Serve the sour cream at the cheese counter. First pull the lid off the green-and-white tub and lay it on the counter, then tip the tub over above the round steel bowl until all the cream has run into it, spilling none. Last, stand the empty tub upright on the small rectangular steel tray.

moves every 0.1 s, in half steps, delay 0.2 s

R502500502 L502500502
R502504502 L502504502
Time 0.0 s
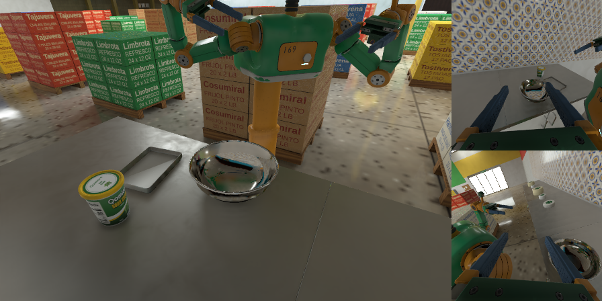C533 R504513428582535454443536426080e462539472 L583524409423525441437484576080e639557460

R500516502e500516500 L500516502e500516500
R500530500e498530498 L500530502e500530498
R502540500e500540500 L502542500e500542500
R502550500e504548504 L502550500e496550506
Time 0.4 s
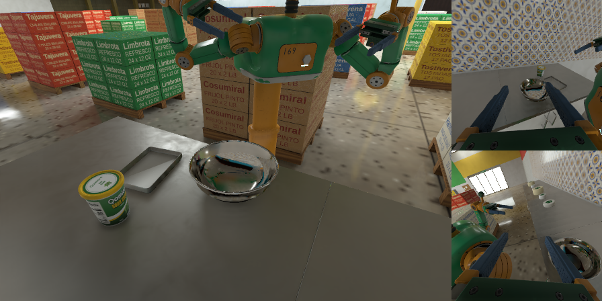C533 R504516428582535454443536426080e462541472 L582527409423525441437484576080e639558460

R502550502e504548504 L502550500e496548506
R502544502e500542500 L502544502e500542502
R500542502e500542498 L502542502e500540500
R500540502e500540500 L500540502e500540500
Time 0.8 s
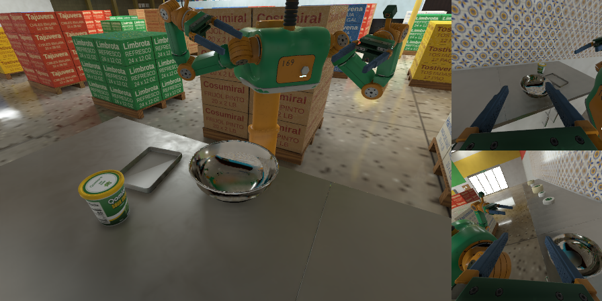C533 R505526428582535454443536426080e462551472 L583537409423525442437484576080e638568461

R502538502e500536500 L500538502e502538498
R502540500e500540500 L502540500e502540498
R500540500e498540498 L502540500e500540498
R500538502e500538498 L502538502e500538500
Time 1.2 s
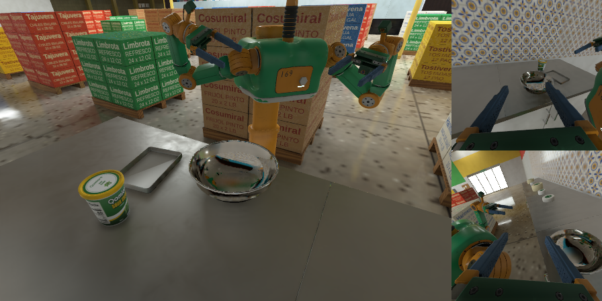C533 R505535428582535454443536426080e462560472 L582546409423525441437484576080e638577461

R502532502e498532498 L502532502e504532496
R502520502e494520496 L500520502e508520492
hold
hold
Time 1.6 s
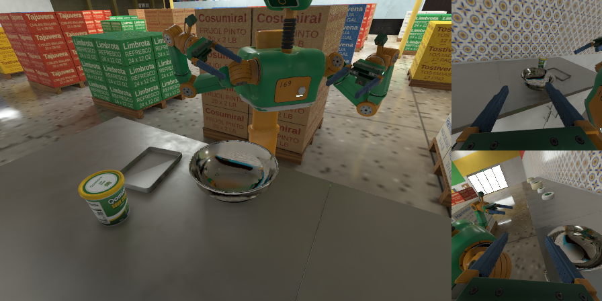C533 R504543428582535454443536426080e462568472 L583554409423525442437484576080e638586461

hold
hold
hold
R483514480500510504500
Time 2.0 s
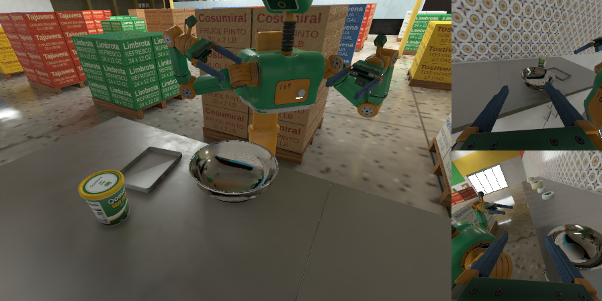C533 R504543428582535454443536426080e462569472 L582554409423525441437484576080e639586460

R463530459500524508500
R442546438502536510500
R424560422502546514500
R414566414502554518500
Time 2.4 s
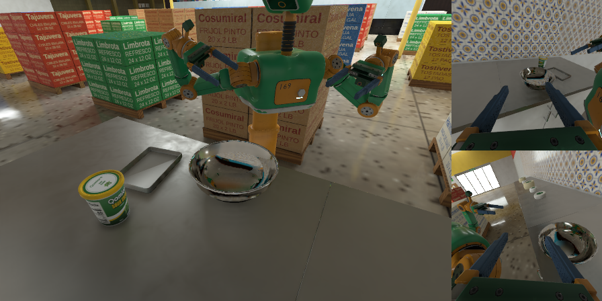C533 R499547422575538445434534433080e462570472 L583554409423525442437484576080e639586460

R410568412503556520500
R406568413503556520500e510528492
R404568415503558520500e510532484
R404566415503558520500e508520492
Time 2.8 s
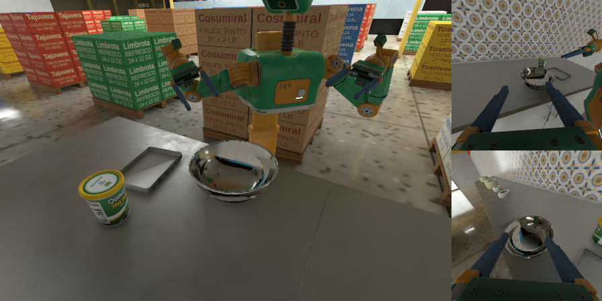C533 R480562402545546424411527463080e465574475 L582554409423525441437484576080e639586460

R406564419503558520500
R406564421501558520500
R406562423501556520500
R410558428501554520500
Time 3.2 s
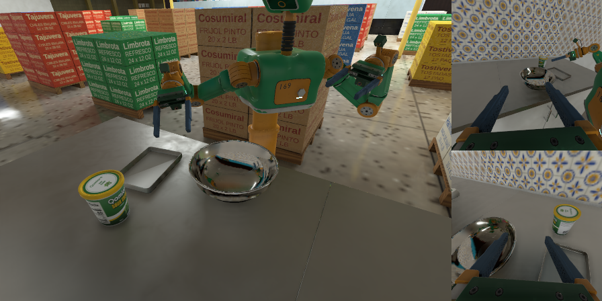C533 R459576383505552415401515503080e466578472 L582554409423525441437484576080e639586460

R418554434500550518500
R437542448500540514500
R457526467500528510500e493502458
R478512487498516506500e499506476
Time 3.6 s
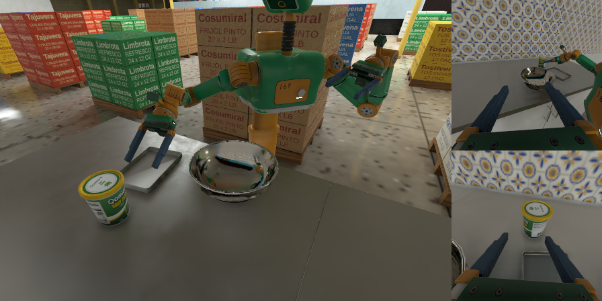C533 R440589367468551420408503539080e462576464 L582554409423525441437484576080e639586460

R494500498498506504500
L502500504
hold
hold
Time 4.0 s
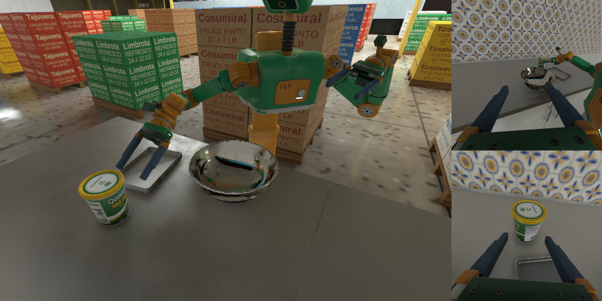C533 R436592363458550424412500548080e461577458 L582554409423525442437484576080e639586460

hold
hold
R502498504
hold
hold
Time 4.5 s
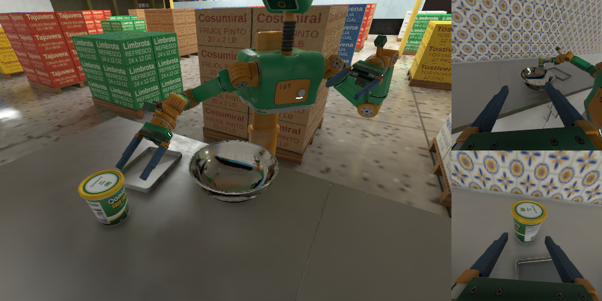C533 R436592363458550424412500548080e461577458 L582554409423525442437484576080e639587460

hold
hold
R494512490
R487526476
R481536465
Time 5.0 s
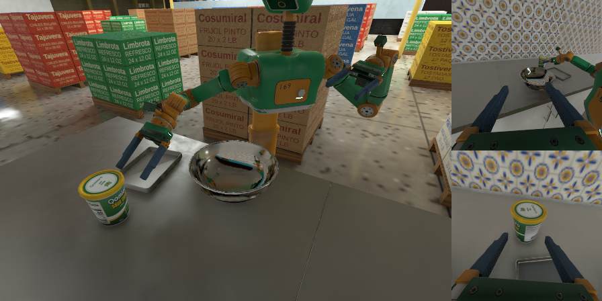C533 R436592363458550424412500548080e461577458 L582554409423525442437484576080e639587460

R477542459
R477538459
R479530463
R479520473e487452464
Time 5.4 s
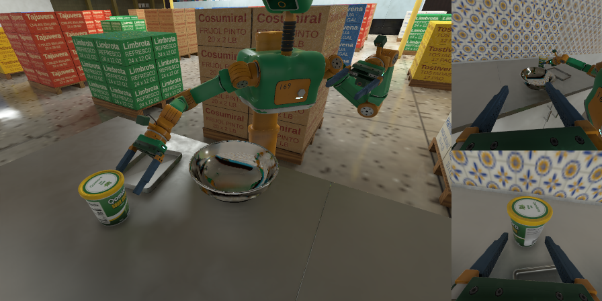C533 R432600355458550424412500548080e460575451 L582554409423525441437484576080e639587460

R481512479500502502500e481412459
R489514478500500500500e493420450
R495518476
R498510486
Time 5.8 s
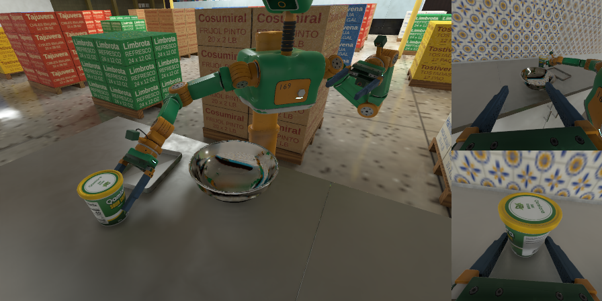C533 R426605348457549424413499549080e458564443 L582554409423525441437484576080e639587460

R502504496
hold
R502498504500500500460
R502498504500500500460
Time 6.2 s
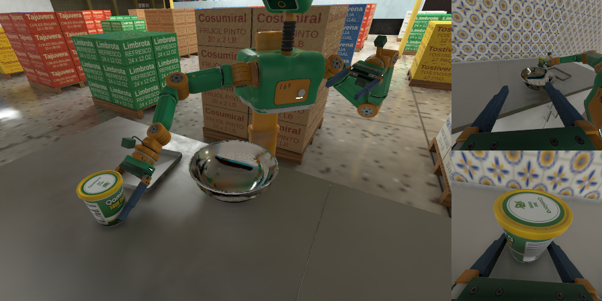C533 R426608344458550424413500549080e459557436 L582554409423525442437484576080e639587460

R502498502500500500490
R502498502500500500490
R500498502500500500490
hold
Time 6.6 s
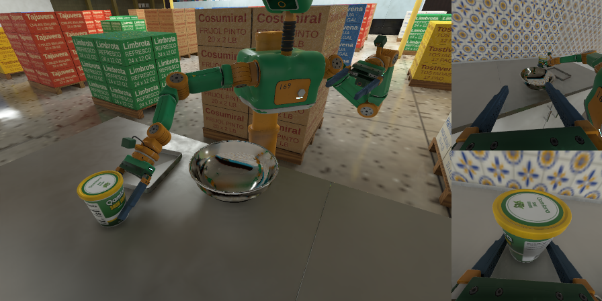C533 R426607344458550424413500549077e459557436 L582554409423525442437484576080e639587460

hold
hold
hold
hold
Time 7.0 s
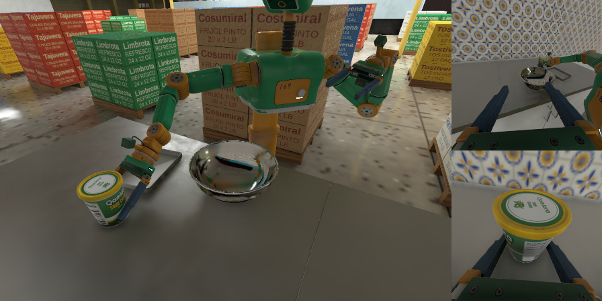C533 R426607344458550424413500549077e459557436 L582554409423525442437484576080e639587460

R502498504
hold
hold
R506480504500496500500 L500500498502500504500
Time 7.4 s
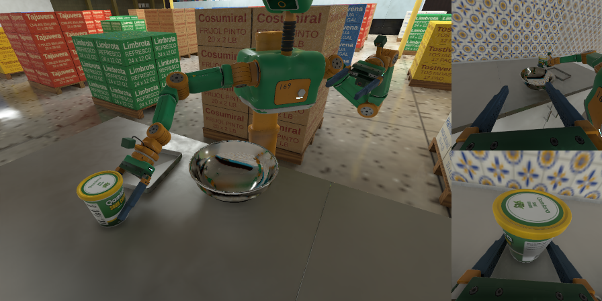C533 R426607344458550424413500549077e459557436 L582554409423525442437484576080e639587460

R510460504500494500500 L498500492506500506496
R512440502500492500500 L494500488510498508500
R516420502498490500500e493498522 L494502484514498510495
R524404501498486500500 L491502478516498514500
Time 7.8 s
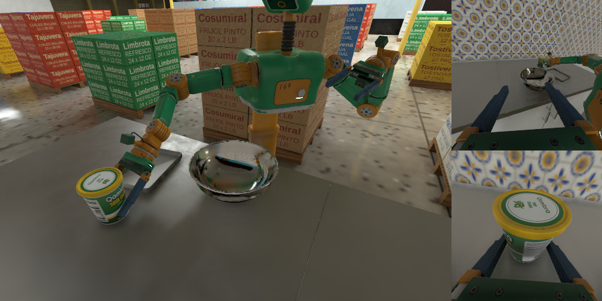C533 R427604344460550424411500546077e458558439 L582554408422525442438481576077e639587459

R536400501498482502500 L489502472518496515495
R564414500498478502500 L487502470520496517500
R588438502498474500500 L487500468520496517496
R606466501498472500500 L487500468522496517500
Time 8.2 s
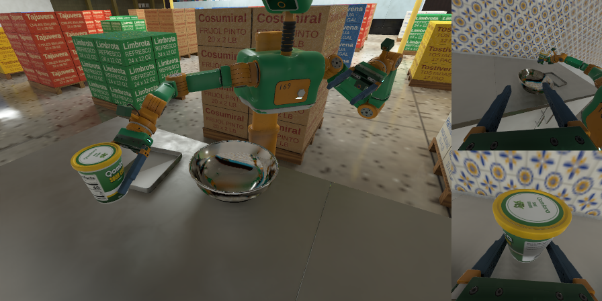C533 R432585345468551420407500537077e457558443 L579555402421525444439465571067e638586456

R616490501498472500500 L487500468522496517496
R618500503500472498500 L487500468520496517500
R620504505500470498500 L485502468523496519496
R620504505500470498500 L485502468523494519500
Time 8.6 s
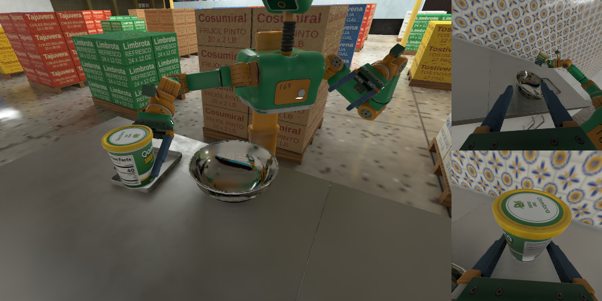C533 R453576345484549415402499518077e456558445 L576555394419524447444446563059e635585450

R620504507502472498500 L485500468522494517495
R620504507500472498500 L487500468520496517500
R620506507500472498500 L487500466520496517496
R620506507500472498500 L487500466522496517500
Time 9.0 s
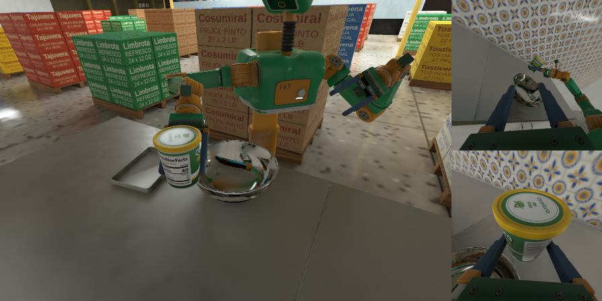C533 R479577345502550413400499498077e457556443 L572556387417521449451429550050e631585446

R620504507500472498500 L485502468523496519496
R620504509500472498500 L485502468523496519500
R620504511500472498500e524476445 L487500468522496517495e488498488
R620502511500470500500 L487498468522496517500e473496479
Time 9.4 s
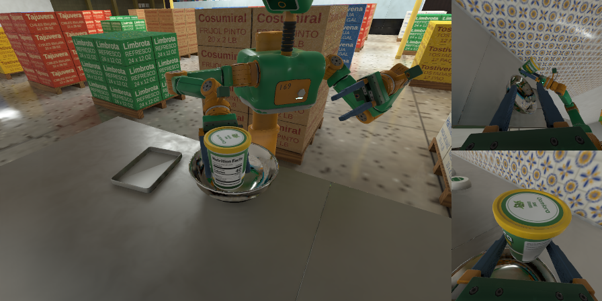C533 R504578346519550415402499478077e459553434 L568556379415518451461415536042e627584441

R614500509500470500500 L487498466522496517496
R604502509500472498500 L485500466522496517500
R590502510500476498500 L485502468520496517497
R568500510500482498500 L487500470520494517500
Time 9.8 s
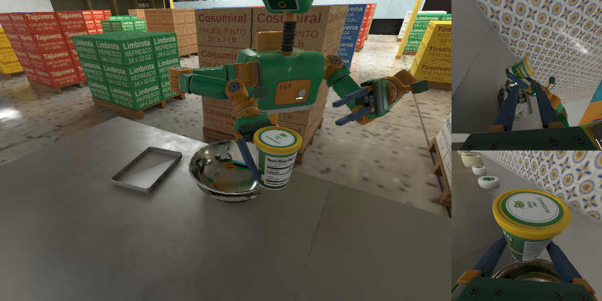C533 R530579347536550421409499458077e465548422 L565557371414516452472406520033e622582436

R546498509500488498500 L489498472518496515497
R524498505 L489498478516496514500
L492500482514496512500
L496500486510498508500
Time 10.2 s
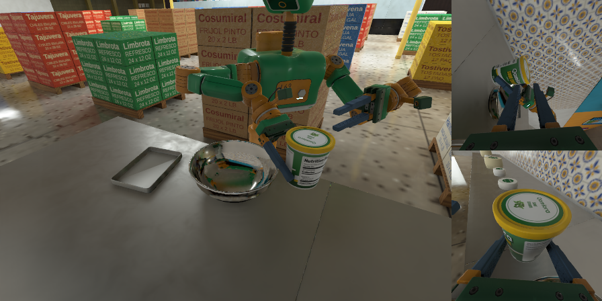C533 R545580348546550427416500446077e471546415 L562557363413512452484401504027e617580433

L498498490506498506500
hold
hold
R502498504 L502500504
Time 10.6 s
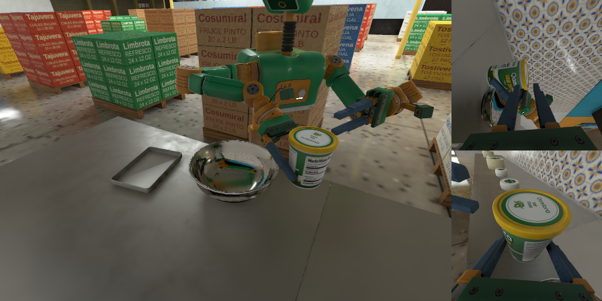C533 R545580348547550428416500446077e472546415 L560557359413511452491401495027e615579431

hold
hold
hold
L502498506
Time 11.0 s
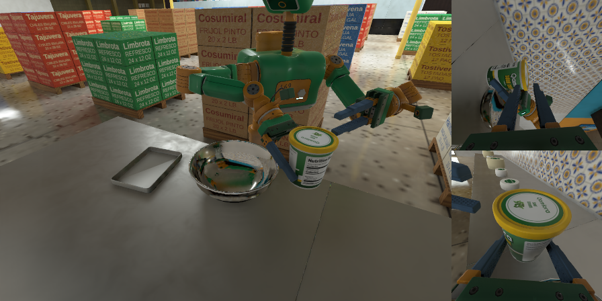C533 R545580348547550428416500446077e472545415 L560558359413510452491401495027e615579431

hold
L502498506
hold
hold
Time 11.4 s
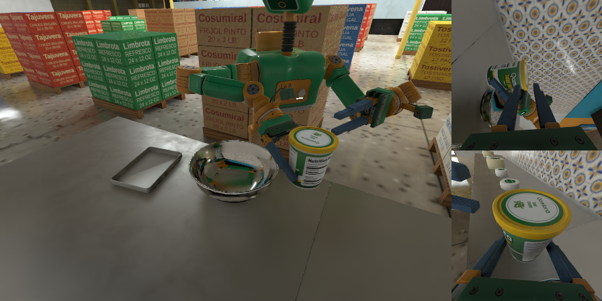C533 R545580348547550428416500446077e472546415 L560557359413510452491401495027e615579431

L494506492
L486512482
L483510480
L486508484
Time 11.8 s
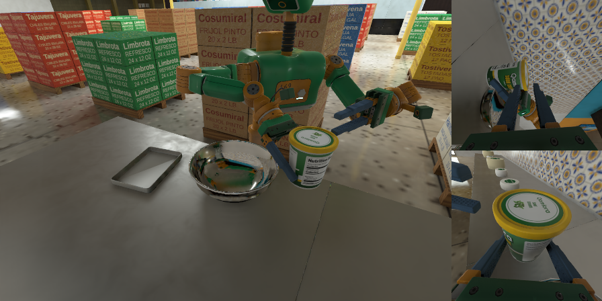C533 R545580348547550428416500446077e472545415 L560558358413510452491401495027e615579431

L486504490
L488500496
L494498500
hold
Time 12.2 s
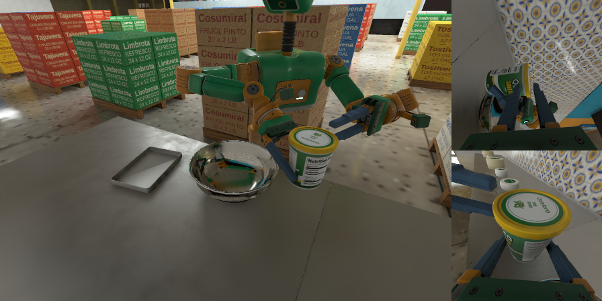C533 R545580348547550428416500446077e472545415 L556560354413510452491401495027e611577429

hold
L502500504500500500473
hold
hold
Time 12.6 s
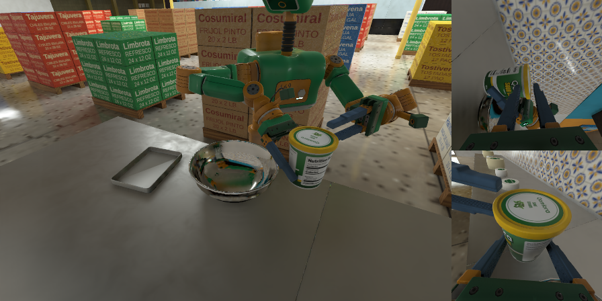C533 R545580348547550428416500446077e472545415 L555560354413510452491401495027e611577428

R502498504498498500500
L500498504
L502496506
L502492506
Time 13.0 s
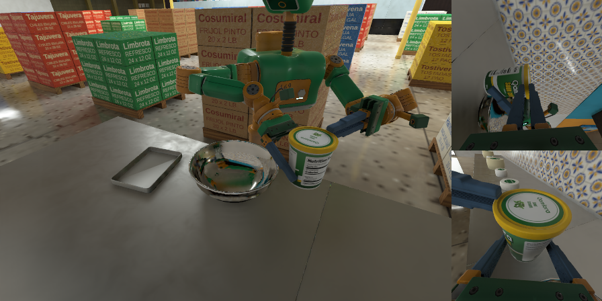C533 R545580348547550428416500446077e472546415 L555560354413511452491401495009e611577428

L504488506
L504484506
L502480506
L502480504
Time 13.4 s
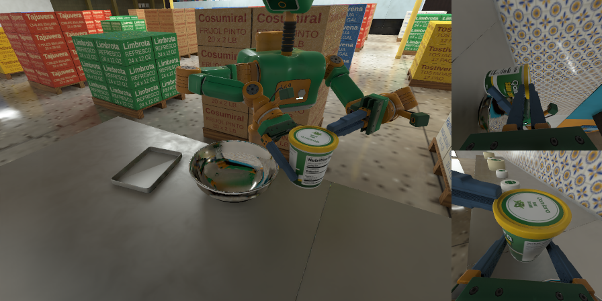C533 R546579348548549428416501445077e472546415 L555559354413511452490401494009e611576428

L502478504
L502478506
L504482506
L504486506
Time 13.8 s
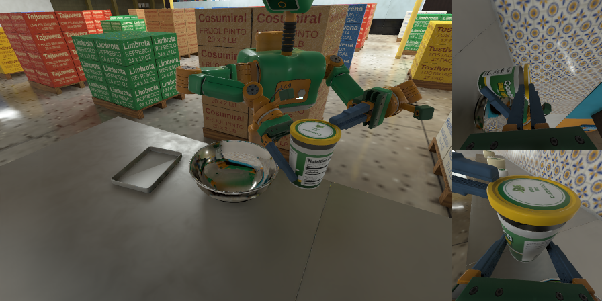C533 R545580348548550428416500445077e472546415 L555555354413511452491401495009e611574427

L504490506
hold
hold
hold
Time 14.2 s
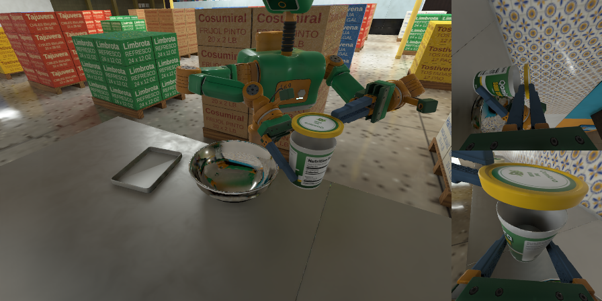C533 R545580348548550428416500445077e472546415 L556552354413511452491401495009e612572427

L522500505500496498500
L546500507502494496500
L570500508504492496500
L586502508504488494500
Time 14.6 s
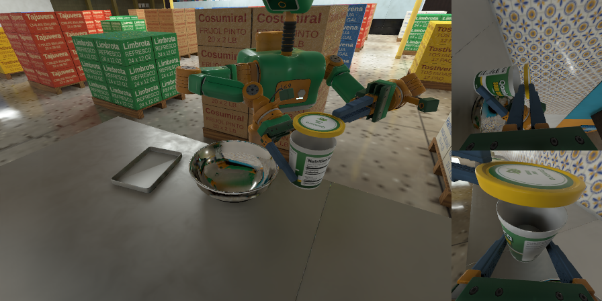C533 R545580348548550428416500445077e472546415 L558552354414511451490401495009e613572427

L592514509506486494500
L586530508506486494500e533510521
L556560504506490494500e517528524
L526586503506490494500e505544526
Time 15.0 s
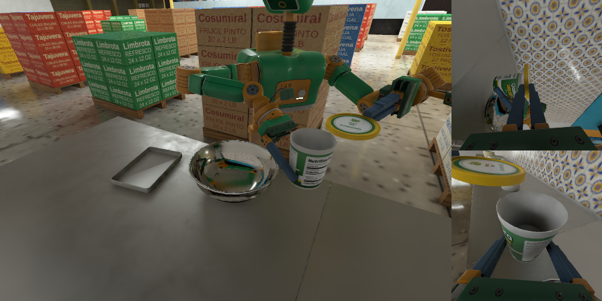C533 R546580348548550428417500445077e472546415 L575553355419516444487401490009e622573431

L510596502504492494500
L504598502504492494500
L502600502504492496500
L504598502502492496500
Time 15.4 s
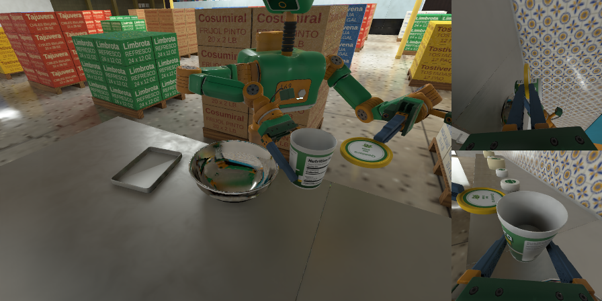C533 R545580348548550428416500445077e472546415 L583570356424521439484402486009e624582437

L504596502504494496500
L504590502504494496500
L502574502502494496500
L502558502502496496500
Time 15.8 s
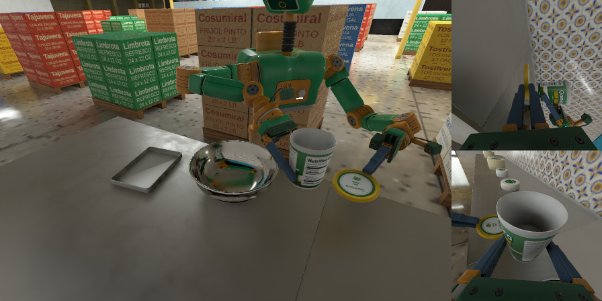C533 R545580348548550428416500445077e472546415 L584592356428525435482403483009e622591444

L502542502
L500530502502498498510
L500516504
L500504504500500500500
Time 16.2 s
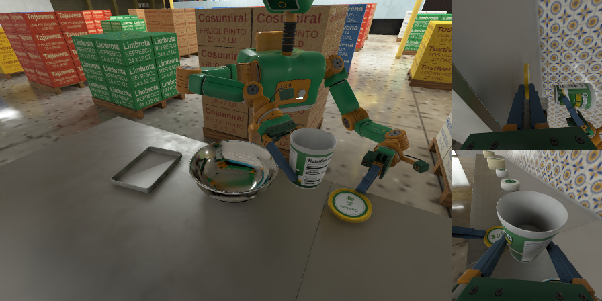C533 R545580348548550428416500445077e472546415 L584606355430527434480404481009e619594446

hold
hold
hold
L512498514
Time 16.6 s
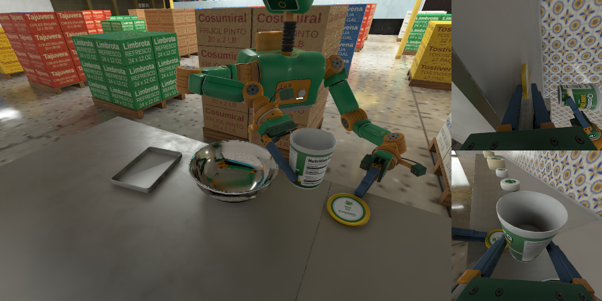C533 R545580348548550428416500445077e472546415 L584608355431528433480404481019e619594446

R498498504 L523496523500500500505
R484496508500502500500 L525486527
R466494511 L525476527500500500514e512502516
R442492516498504502500 L527458529
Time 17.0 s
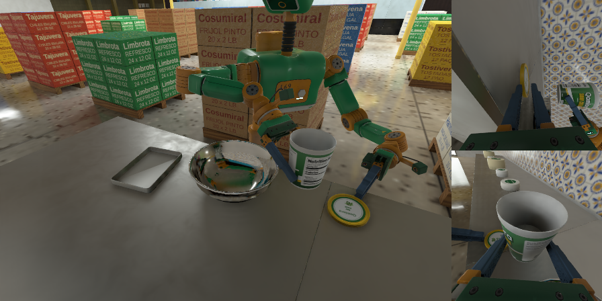C533 R545580348548550428416500445077e472546415 L586608357431528433480404481019e621595448

R422492518 L529442533500500500529
R405494523498504504500 L531436535
R391494525498504506500 L533442533498502500522
R387496525496502508500 L527454527
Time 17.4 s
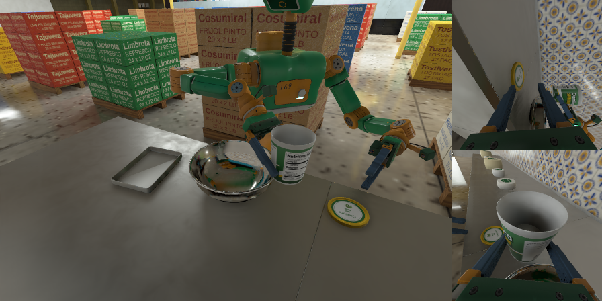C533 R533579351546550426415499447077e464549425 L593599364431528433480404480058e626595453

R387498525494500512500e482544581 L519468519
R385500525492500514500e494544570 L510482510500500502500
R389502523492500514500e500536562
R403502521494500512500e503526546
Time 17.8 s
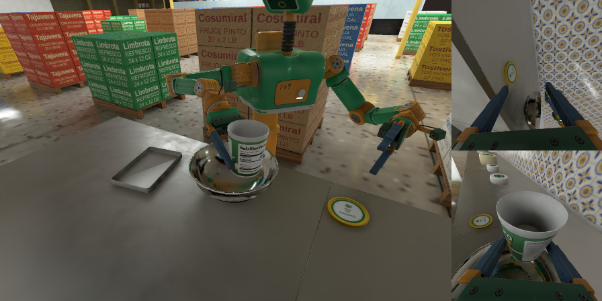C533 R509578356543550424415492447077e457558444 L598588369431528433480404481080e631592456

R419502520494500510500 L500500504
R438500516496500510500
R458500511498500508500
R480498507498500504500
